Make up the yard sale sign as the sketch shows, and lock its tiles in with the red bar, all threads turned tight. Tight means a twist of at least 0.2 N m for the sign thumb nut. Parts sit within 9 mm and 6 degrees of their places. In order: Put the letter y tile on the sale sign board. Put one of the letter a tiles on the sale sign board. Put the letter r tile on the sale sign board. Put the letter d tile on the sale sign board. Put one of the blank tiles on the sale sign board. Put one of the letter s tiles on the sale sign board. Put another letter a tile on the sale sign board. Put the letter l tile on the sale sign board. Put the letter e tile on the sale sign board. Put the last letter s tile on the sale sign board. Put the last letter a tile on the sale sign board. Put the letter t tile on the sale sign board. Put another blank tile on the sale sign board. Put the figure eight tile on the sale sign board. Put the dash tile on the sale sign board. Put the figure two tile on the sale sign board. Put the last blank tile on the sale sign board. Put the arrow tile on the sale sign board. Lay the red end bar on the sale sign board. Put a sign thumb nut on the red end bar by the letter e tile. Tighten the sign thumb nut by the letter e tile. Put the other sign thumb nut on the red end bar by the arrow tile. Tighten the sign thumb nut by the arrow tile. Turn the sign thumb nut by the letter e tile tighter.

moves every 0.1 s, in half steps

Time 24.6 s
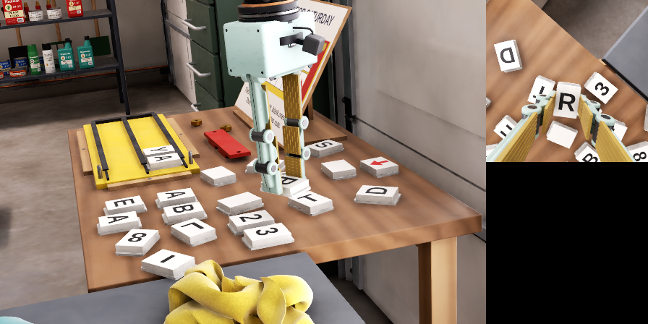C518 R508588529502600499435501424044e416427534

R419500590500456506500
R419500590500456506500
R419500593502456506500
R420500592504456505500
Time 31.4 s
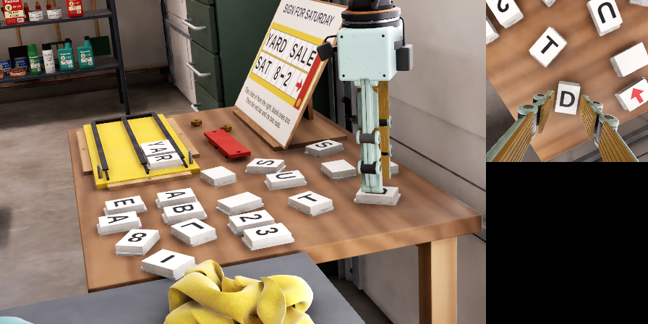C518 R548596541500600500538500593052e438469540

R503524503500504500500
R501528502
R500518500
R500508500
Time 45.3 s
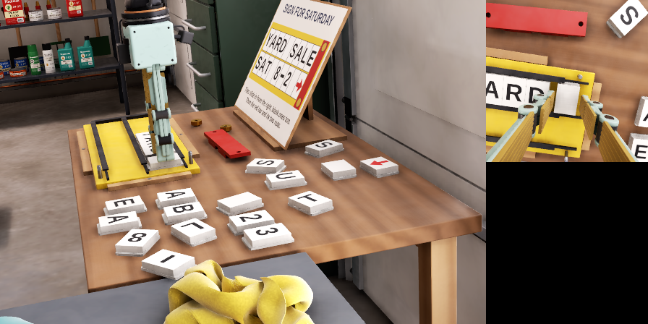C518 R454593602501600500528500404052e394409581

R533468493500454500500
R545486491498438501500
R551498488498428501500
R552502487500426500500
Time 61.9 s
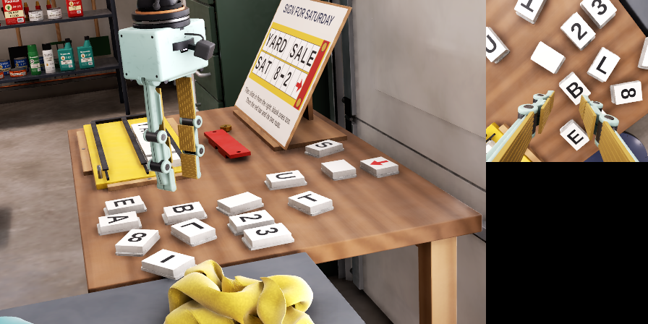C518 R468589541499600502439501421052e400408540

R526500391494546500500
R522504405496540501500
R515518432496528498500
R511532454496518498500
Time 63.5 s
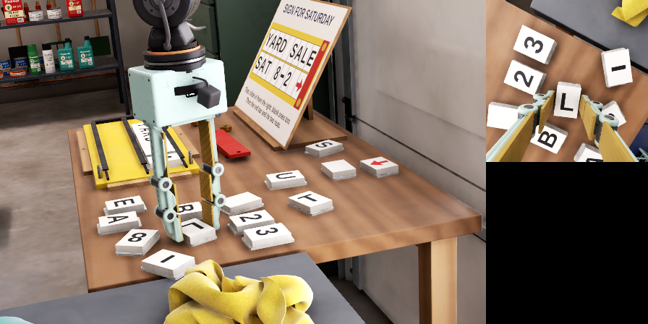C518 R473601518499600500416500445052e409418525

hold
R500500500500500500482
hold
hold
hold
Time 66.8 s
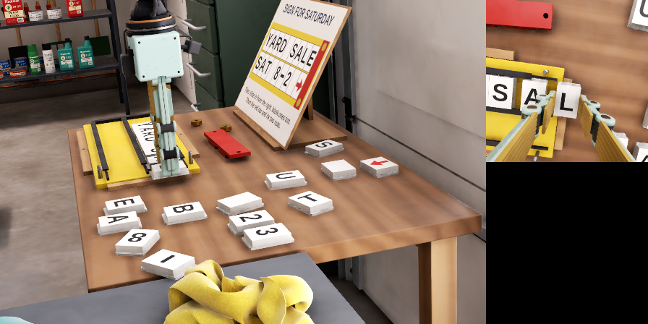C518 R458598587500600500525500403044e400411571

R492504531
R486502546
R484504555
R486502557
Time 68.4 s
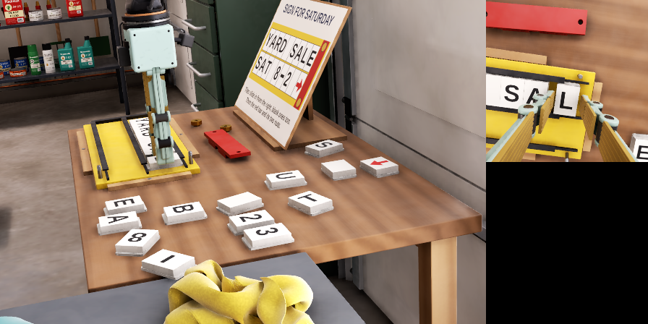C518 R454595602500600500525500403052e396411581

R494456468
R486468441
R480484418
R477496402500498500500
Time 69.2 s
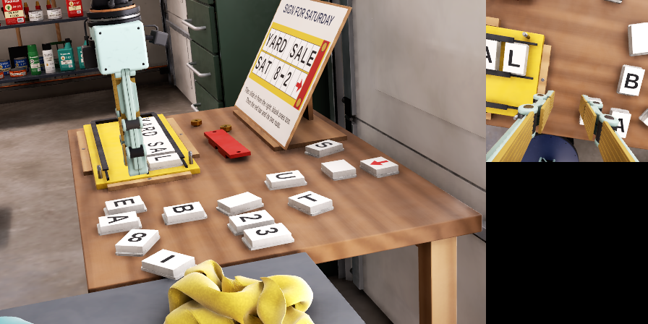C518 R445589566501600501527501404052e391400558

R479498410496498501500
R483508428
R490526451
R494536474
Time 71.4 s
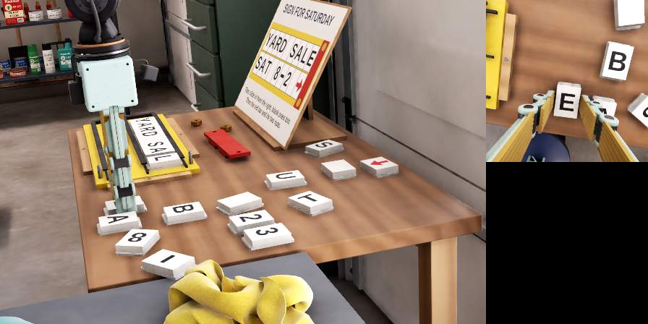C518 R441601552500600500528500404052e399406549

hold
hold
hold
hold
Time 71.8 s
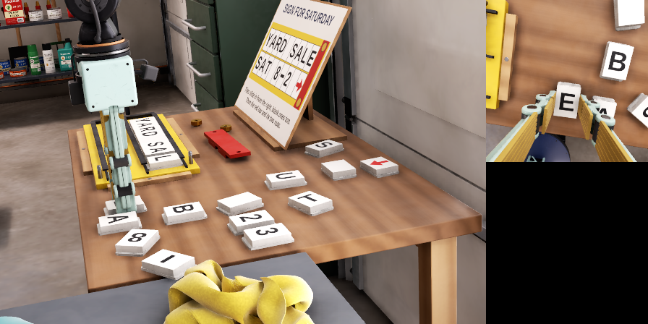C518 R441601552500600500528500404044e399406549

R500498500
R500482500
R503466503
R508454519
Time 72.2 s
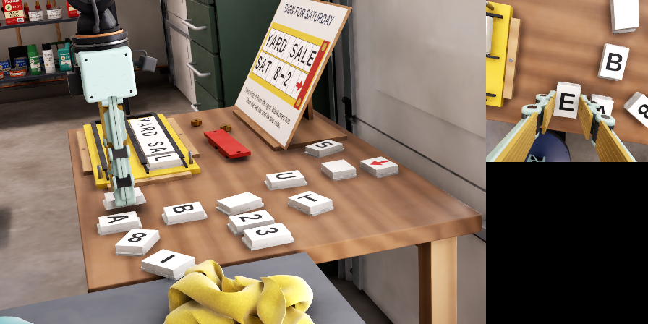C518 R442596552501600500528500404044e396404549

R520452538
R528458563
R538472581500502500500
R541486591
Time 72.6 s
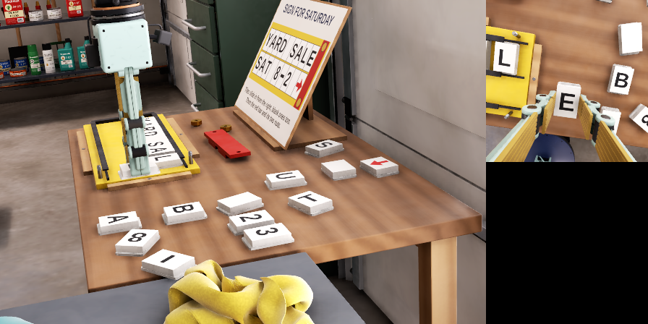C518 R449588566500600499527499404044e391400556

R541496591503502500500
R537500584503502500500
R533504572
R525518555503502497500
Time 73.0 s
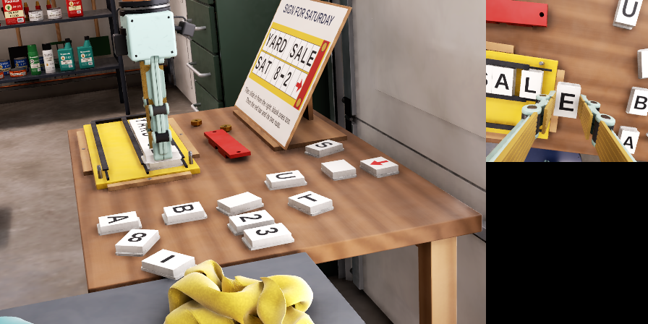C518 R457588583499600498525498403044e394405568

R516534534
R507542515
R503534503
R500520500
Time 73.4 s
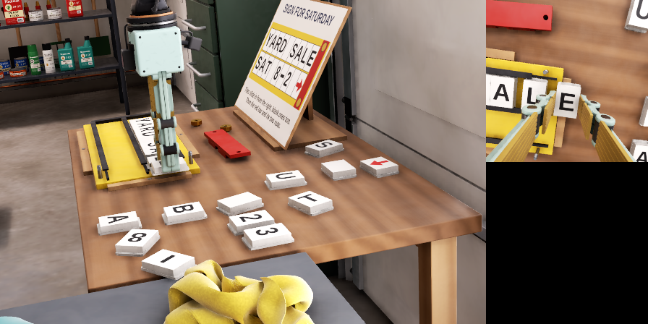C518 R458596587500600499525499403044e399410571

R499506498
hold
hold
R501506502
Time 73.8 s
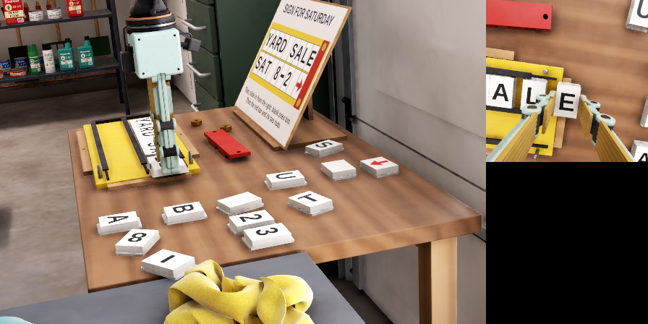C518 R458596586500600499525499403044e399410571

R500510503
R497510515
R492504531
R486502546
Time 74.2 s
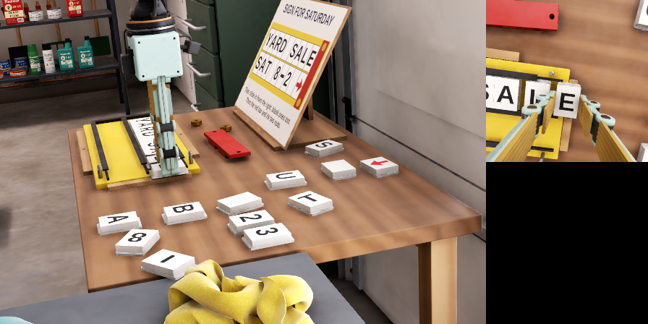C518 R457598591500600499525499403044e399412573

R486504557
R484504561
R484504561
R486504551
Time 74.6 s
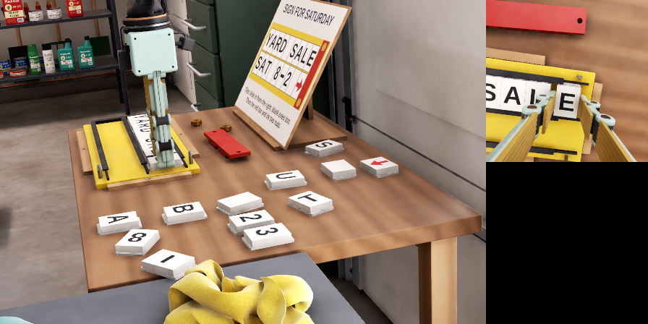C518 R454598604500600499525499403044e397412582

R490504535
R496504517
hold
R500504500
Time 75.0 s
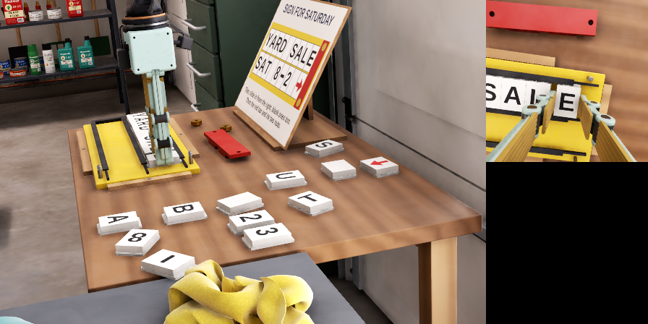C518 R453598607500600499525499403044e396412585

hold
R500504500500500500510
hold
hold
hold
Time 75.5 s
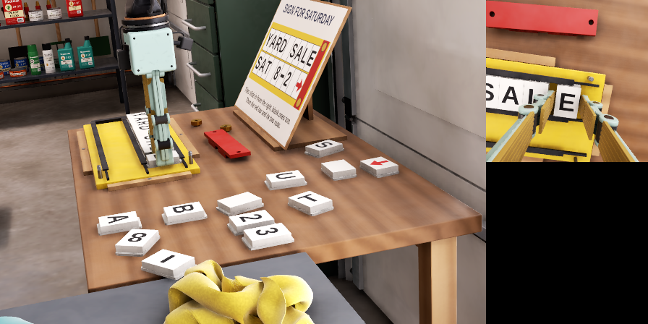C518 R453598607500600500525500403054e396412585

R499498498
R500484500
R502470496
R507472478
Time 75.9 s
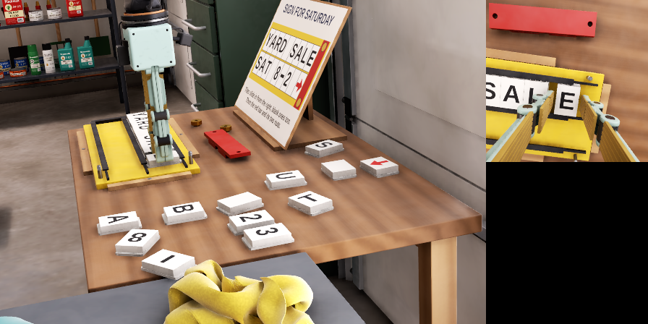C518 R453595607500600500525499403054e394410584

R512484453
R518498429
R521508419
R516522442
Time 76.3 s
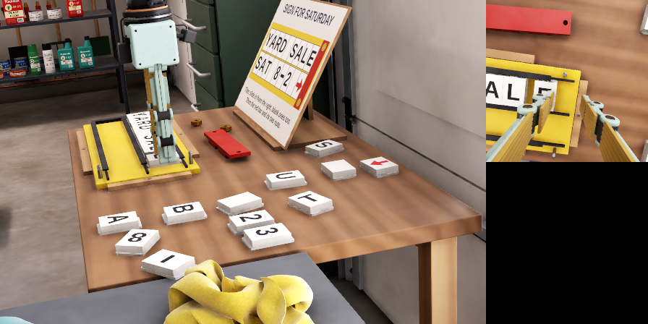C518 R456594593500600500525500403054e396409575

R506528476
R498522513
R492508531
R490500532
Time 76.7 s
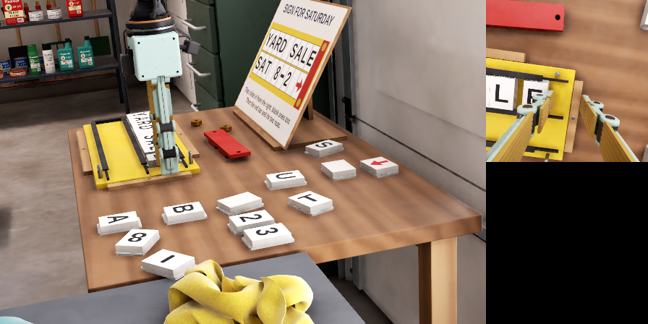C518 R456598593500600500525500403054e399412575

R494500521
R498500513
hold
hold
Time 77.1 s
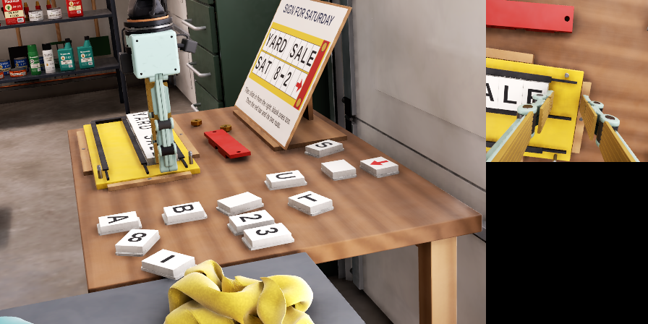C518 R456598596500600499525499403054e398412578

hold
R502496490500500500515
R504490483
R504478486
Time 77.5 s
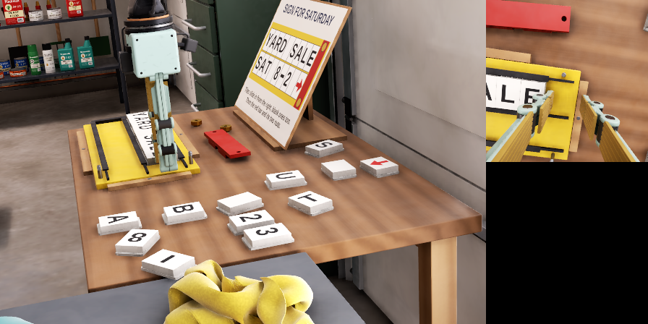C518 R456597594500600499525499403054e398411577

R506466498500498500500
R525462505502484496500
R546470508502468493500
R567484511503456492500
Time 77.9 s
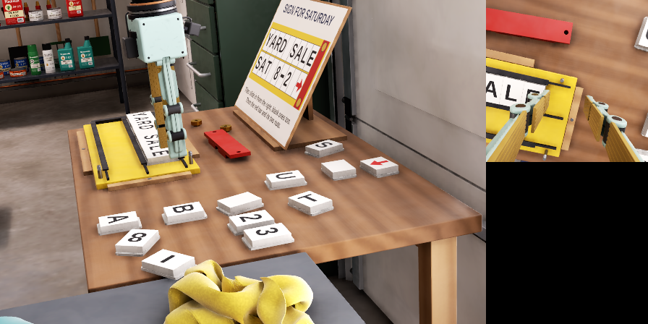C518 R461590595503600501536500407069e395408575

R578494515507448489500
R583500514508446488500
R580502513509448489500
R578500515511448488500
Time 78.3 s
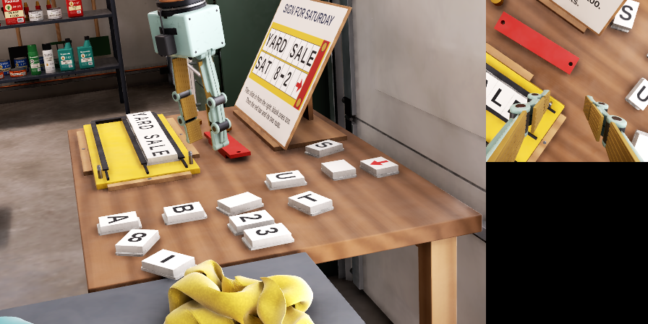C518 R478589598507599507570500428069e401413572

R577502513512450490500
R574500513513450491500
R575502515513450491500
R580502513516448491500
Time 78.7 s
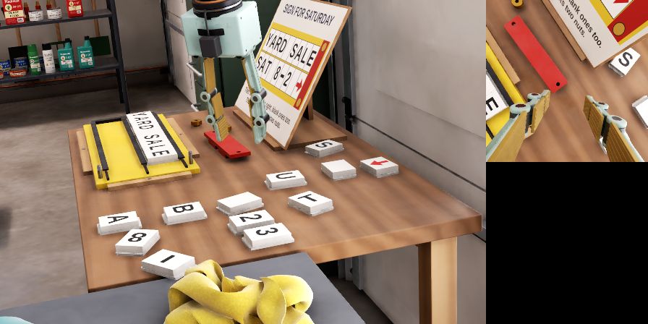C518 R495589600507598518592501460069e409421568

R584502512518444493500
R587502510517442496500
R584500510517446496500
R581502512517450499500
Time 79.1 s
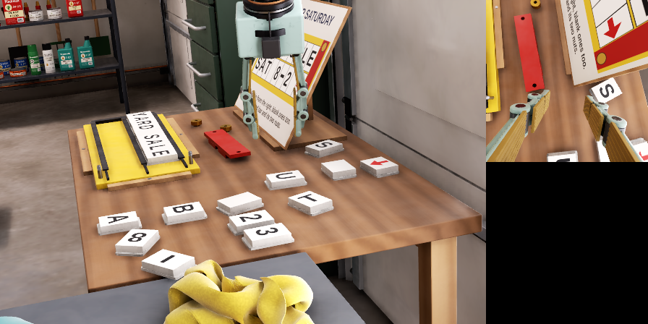C518 R513589603498596529600501502069e421437563

R577502516517452499500
R568506515516458500500
R554504511513464500500
R547504509513470500500
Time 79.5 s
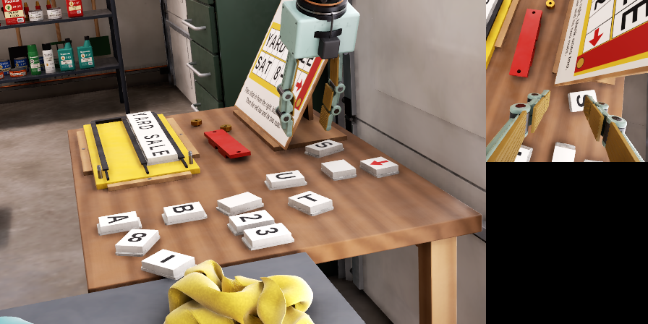C518 R527588605486593535594502534069e433460561

R546504511511472501500
R540514510510474502500
R533524514508478501500
R522530510506486500500
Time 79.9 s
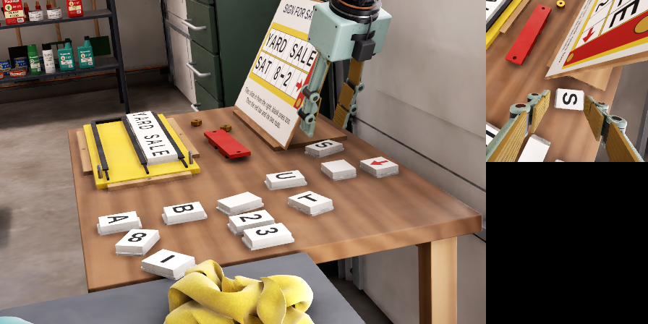C518 R536590607477591536585500553069e441485562

R510528505
R501520502
R500508500503502500500
hold
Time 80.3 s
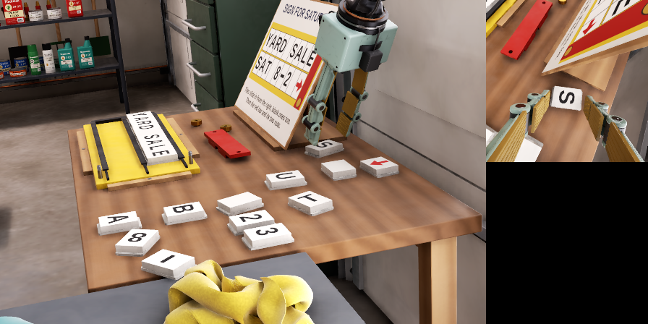C518 R537594608476590536584500555069e443493562

hold
R500500500
R498506501
R497514503
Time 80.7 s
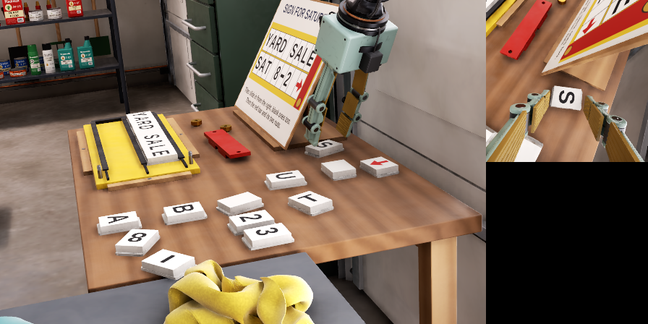C518 R537595608476590537584500555069e443493561

R495520507
R495524510
R495520510
R497512505
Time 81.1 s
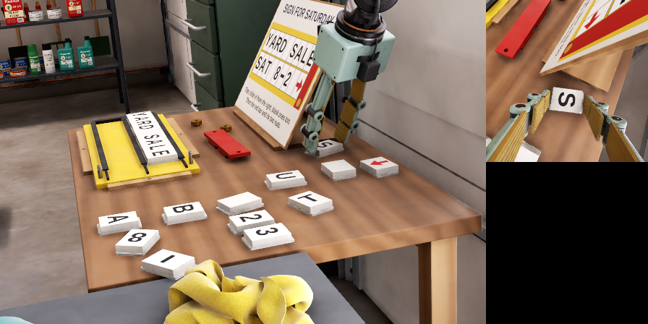C518 R536599610476590537584500555069e443494563

hold
hold
R500500500500500500482
hold
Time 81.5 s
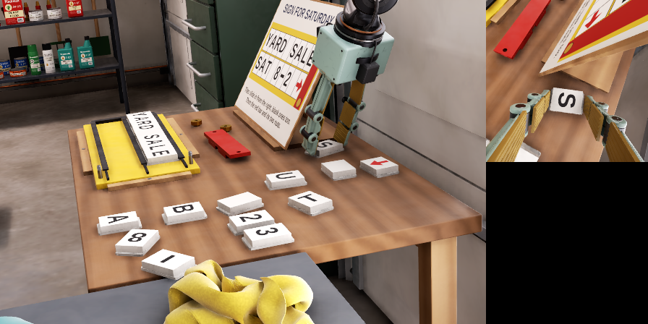C518 R536600610476590537584500555069e443493563

hold
hold
hold
hold
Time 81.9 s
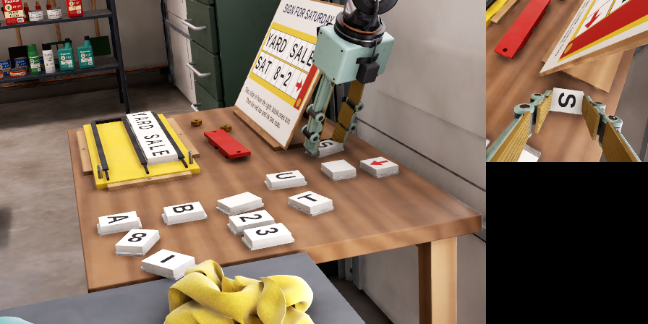C518 R536600610476590537584500555060e443493563

R499500498
R495500491
R492498481
R488498468
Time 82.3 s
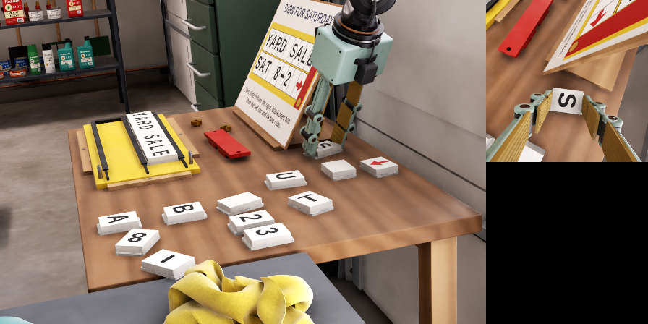C518 R534600607476590537584500554060e442491562

R483498459
R481498456
R481498456
R483500459
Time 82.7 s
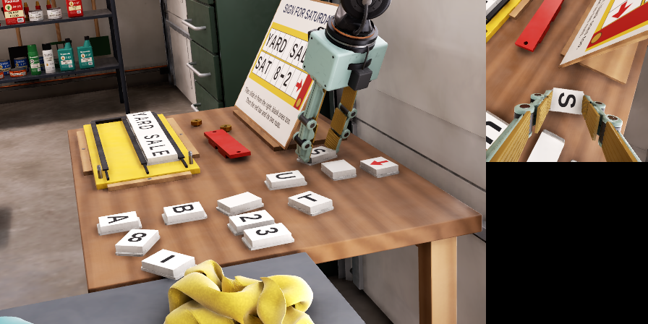C518 R530600598477590538584499554060e441481556

R484500463
R488502474
R493502482
hold
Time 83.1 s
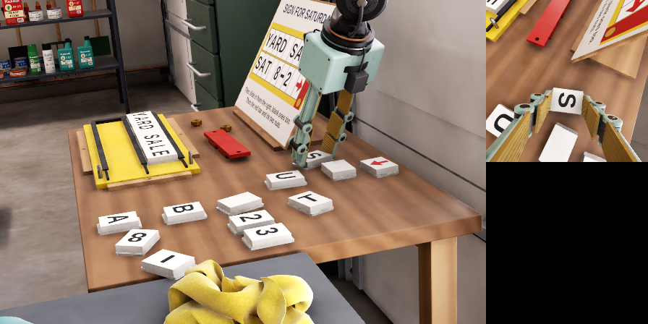C518 R528600593476590537584500554060e440477553

hold
hold
R500502500500500500510
R500500500500500500509
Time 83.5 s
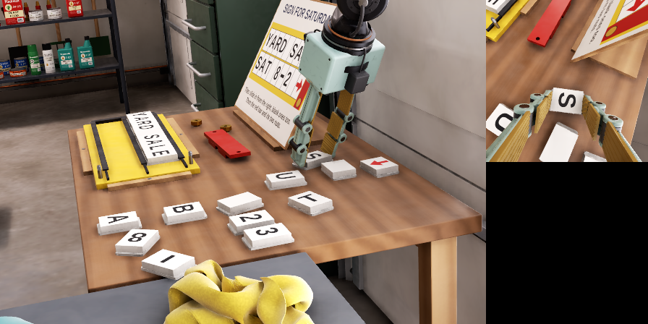C518 R528600592476590537584500555066e440477553

hold
hold
R503492497
R507474489
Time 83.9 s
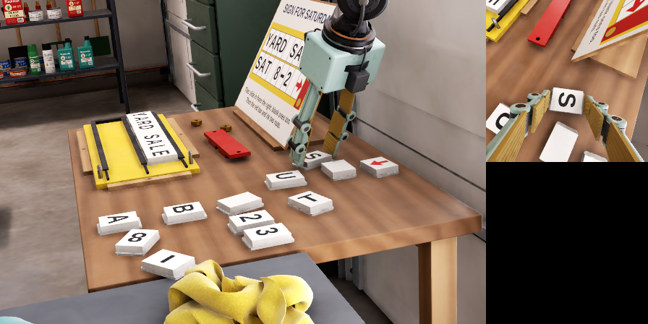C518 R528599592476590537584500555069e440477553

R508468488499508498500
R505480496495524497500
R498496504489542493500
R495500507482560491500
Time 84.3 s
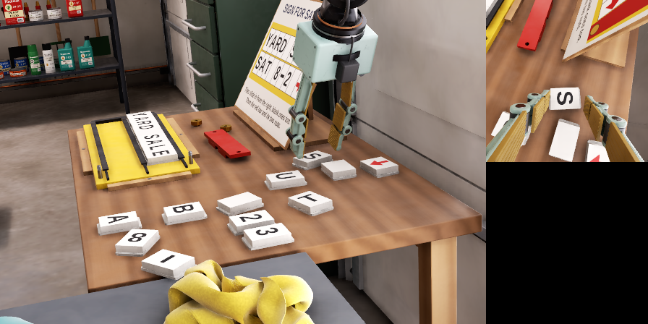C518 R529595592487592536594500534069e437466552

R495496504479568494500
R497496505478568495500
R495498507477564498500
R495496507479560500500
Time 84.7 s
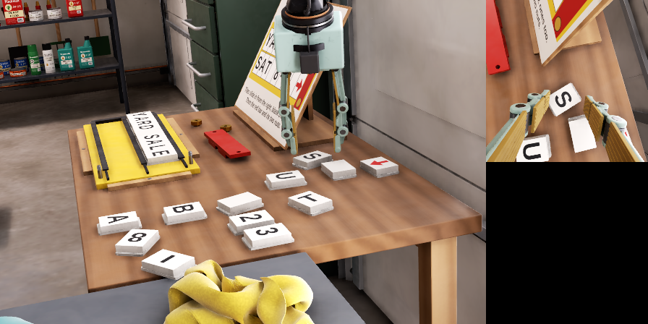C518 R528595593504597525599500484069e429449558

R497500505480556504500
R497500505481554506500
R498502507482554507500
R497500508482556507500
